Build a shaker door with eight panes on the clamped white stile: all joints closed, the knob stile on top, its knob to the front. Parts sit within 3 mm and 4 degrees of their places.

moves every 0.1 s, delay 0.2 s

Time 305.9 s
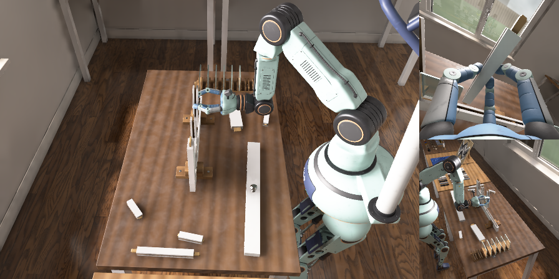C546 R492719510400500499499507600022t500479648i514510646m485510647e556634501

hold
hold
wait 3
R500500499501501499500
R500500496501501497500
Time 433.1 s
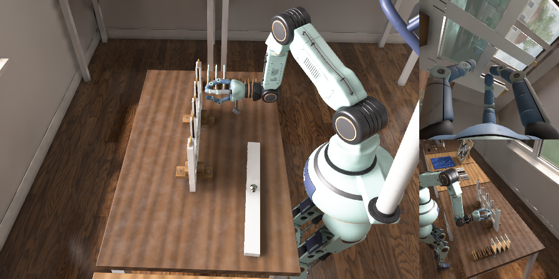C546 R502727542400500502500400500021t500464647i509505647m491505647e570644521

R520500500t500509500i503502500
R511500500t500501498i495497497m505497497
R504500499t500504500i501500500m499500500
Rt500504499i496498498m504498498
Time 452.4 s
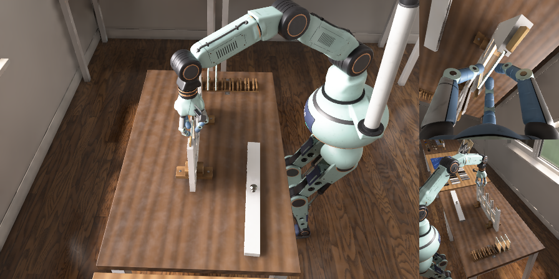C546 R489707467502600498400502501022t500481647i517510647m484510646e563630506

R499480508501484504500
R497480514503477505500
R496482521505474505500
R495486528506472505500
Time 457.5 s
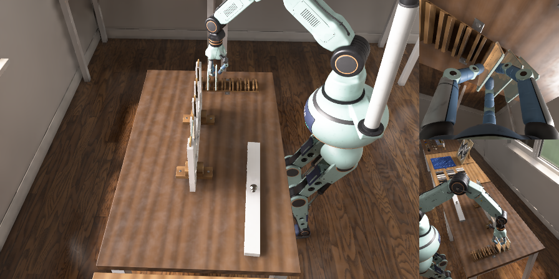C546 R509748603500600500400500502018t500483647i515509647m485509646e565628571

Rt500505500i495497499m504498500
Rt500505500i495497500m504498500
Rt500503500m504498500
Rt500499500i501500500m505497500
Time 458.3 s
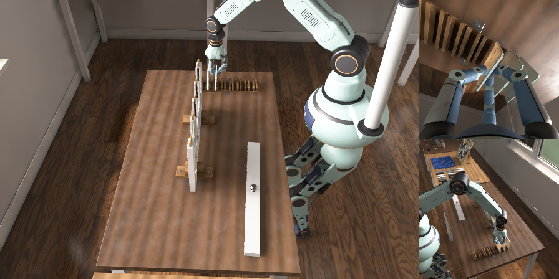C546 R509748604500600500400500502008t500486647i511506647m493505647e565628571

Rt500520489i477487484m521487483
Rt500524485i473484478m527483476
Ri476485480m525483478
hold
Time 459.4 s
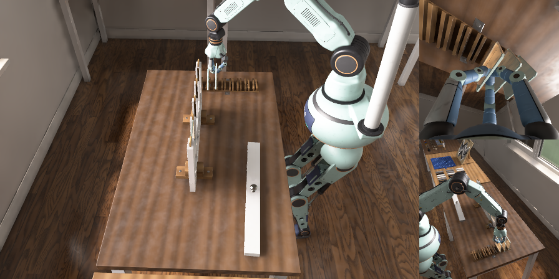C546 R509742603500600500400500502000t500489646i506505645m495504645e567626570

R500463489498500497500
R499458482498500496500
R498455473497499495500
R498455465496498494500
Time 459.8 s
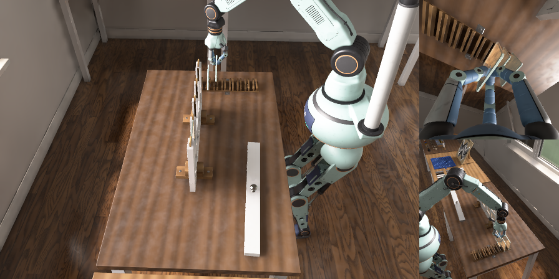C546 R509726598504600498400504502000t500489646i506505645m495504645e571619566

R497457459496498494500m523483480
R496461456497499495500
R495464453497500495500
R494467452497500495500
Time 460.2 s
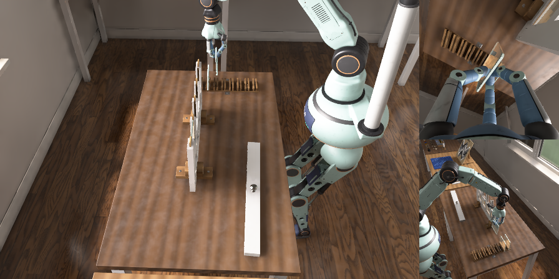C546 R509709582511599494401511500000t500489646i506505645m495504645e575612557

R492469450498501496500
R491471449499502497500m525484478
R490473449499502498500
R490474448499502499500
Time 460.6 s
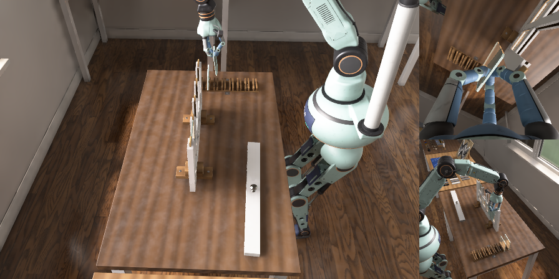C546 R506696560516598492401517501000t500489646i506505645m495504645e576610548

R489476447500502500500
R489477447500502500500
R488478446500502501500
R487480446500502503500
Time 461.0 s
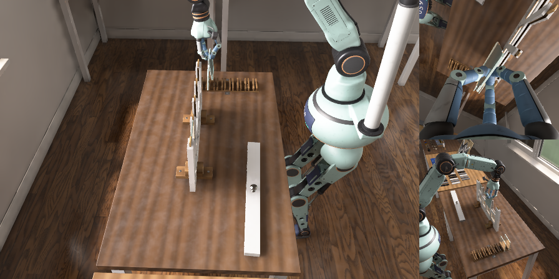C546 R502685537517598492402517504000t500489646i506505645m495505645e576609540

R487482445500501505500
R486484446501500506500
R484487446501499507500
R484492447501498507500
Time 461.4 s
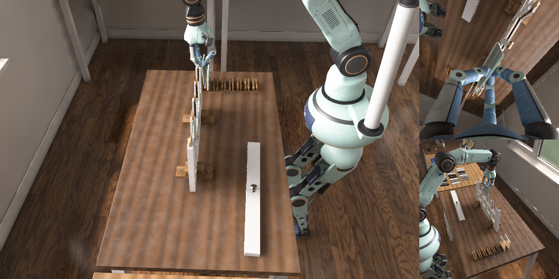C546 R496676513510599493401511506000t500489646i506505645m495505645e574611530

R485500453503498506500
R488509464505498504500
R493514480504499502500
R498515494
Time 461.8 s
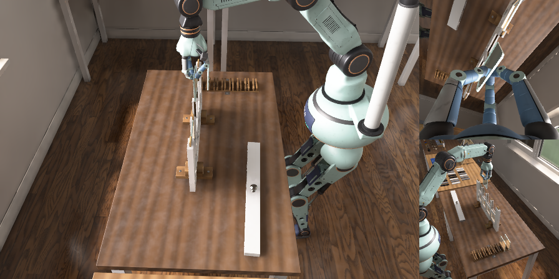C546 R489677492502600499400502503000t500489646i506505645m495505645e570616520

R500509501
hold
R501500500
hold
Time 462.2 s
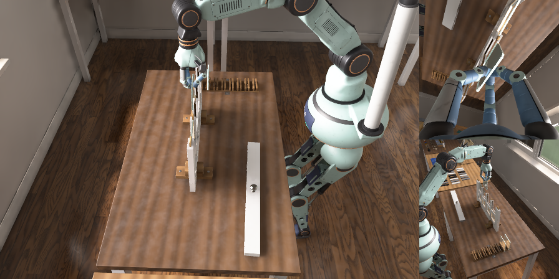C546 R489680492502600500400502503000t500489646i506505645m495505645e570617519

hold
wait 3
R500501500
R499502501
R499503501
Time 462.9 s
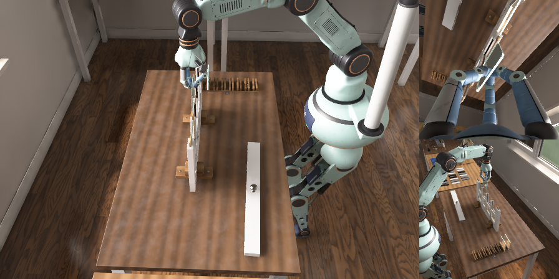C546 R489681492502600499400502503000t500489646i506505645m495505645e570617519

R500503500
R500504500
R500505500
R500505500
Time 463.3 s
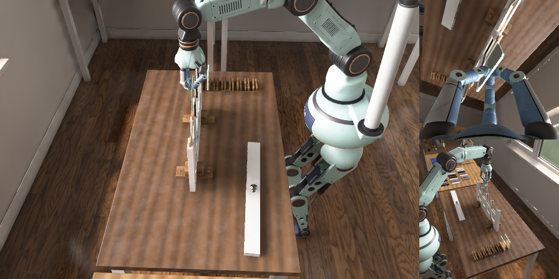C546 R489682492502600499400502503000t500489646i506505645m495505645e570617519

R500505500
R500505500
R500505500
R500505500
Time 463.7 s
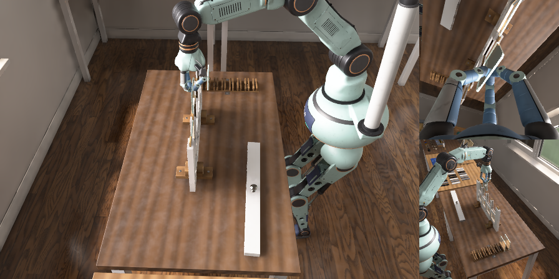C546 R489685492502600499400502503000t500489646i506505645m495505645e569617519

R500505500
R500505500
R500505500
R501505500
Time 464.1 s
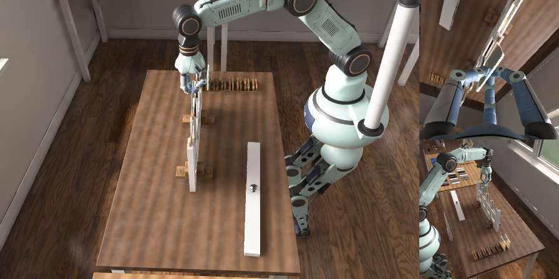C546 R489687492502600500400502503000t500489646i506505645m495505645e569618519

R501506500
R500505500
R500505500
R500504501
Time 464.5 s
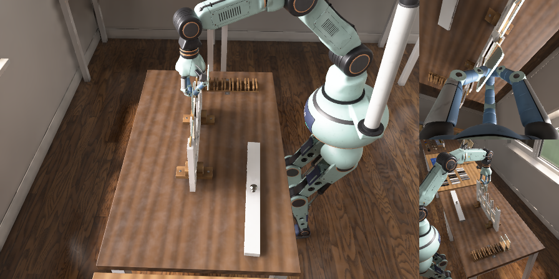C546 R489690492502600500400502503000t500489646i506505645m495505645e569618519

hold
R500500500
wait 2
R500507500
R500515500
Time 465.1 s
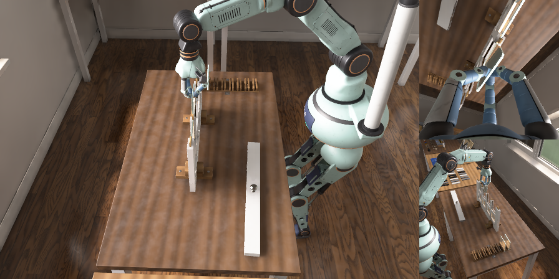C546 R489691492502600499400502503000t500489646i506505645m495505645e569618519

R500520500
R500523500
R500524500
R500525500
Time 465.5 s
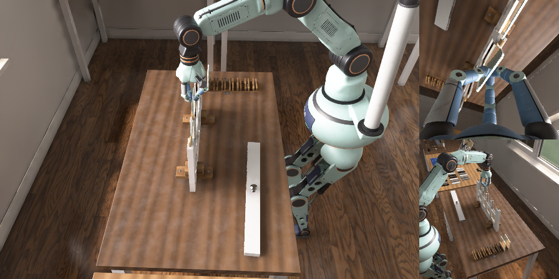C546 R489698492502600499400502503000t500490646i506505645m495505645e568619519

R500520500
R500515500
R500510500499500500500
R501508500
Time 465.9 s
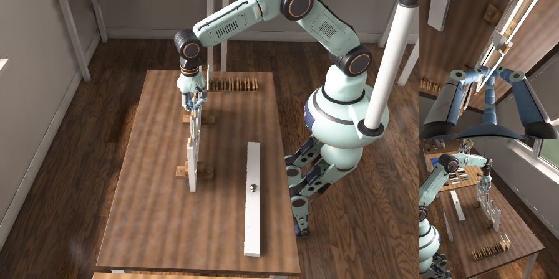C546 R489708492502600500400502503000t500490646i506505645m495505645e566621518

hold
hold
R500500500
hold
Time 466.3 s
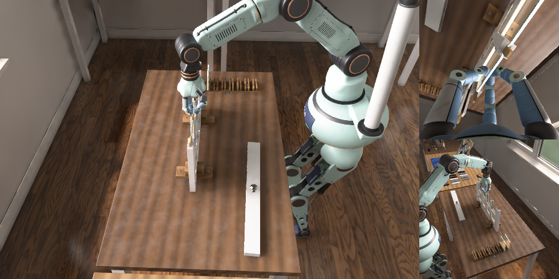C546 R489710492502600499400502503001t500489646i506505645m495505645e566621519

Rt500517490i481488486m519487485
Rt500506497i493496496m507495496
Rt500499500i501500500m499500500
Rt500497500i503502500m497502500
Rt500496500i504502500m496502500
Rt500493499i507503500m492504500
Rt500493500i507503501m491503501
Rt500497500
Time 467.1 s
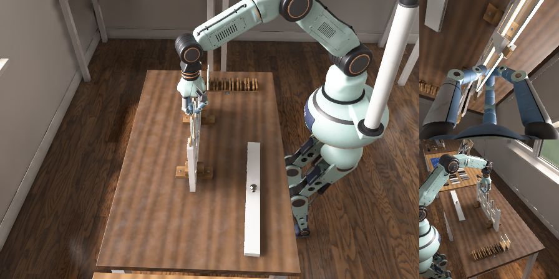C546 R489710492502600499400502503009t500485646i509507645m492507646e566621519

hold
hold
hold
Ri501500501
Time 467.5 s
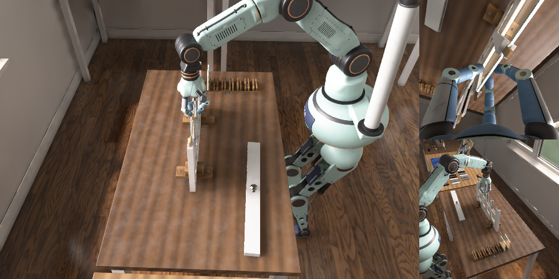C546 R489710492502600499400502503021t500481646i515509646m484509647e566621519

R500499500
R500495500
R500491500
R500485500
R500480501500499500500
R501475507499495500500
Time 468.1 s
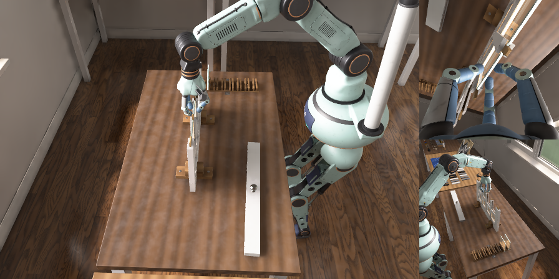C546 R489707492502600499400502503022t500481646i516509647m484509647e567620519

R503471516498490500500
R507474532498488499500
R510479545499489497500
R511484553500491496500
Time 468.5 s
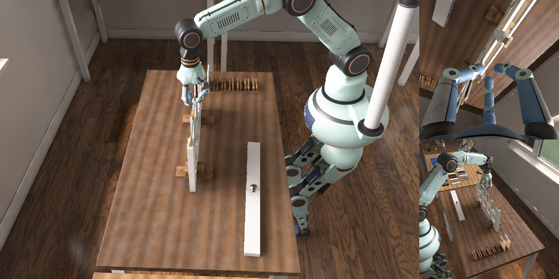C546 R490696496502600497400502493022t500481646i516509647m484509647e571615523

R511489555500493496500
R512493557500496496500
R512496557501497496500
R512499557501498496500
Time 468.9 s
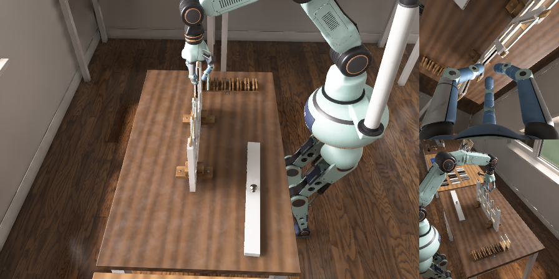C546 R495690520507600497402506480022t500481646i516509647m484509647e574611533

R511500557501499497500
R510503556502500498500
R510506557502501499500
R509509556501502499500
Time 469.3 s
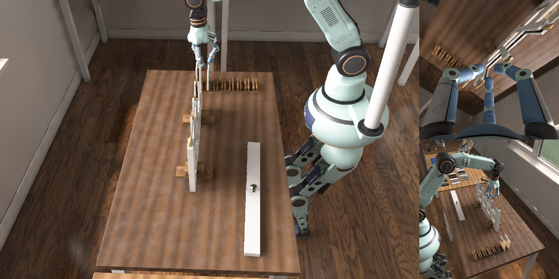C546 R500690545512599497403511478022t500481646i516509647m484509647e576609542

R508513556501503500500
R505520554502504501500
R503526550502504502500
R500533547502505502500
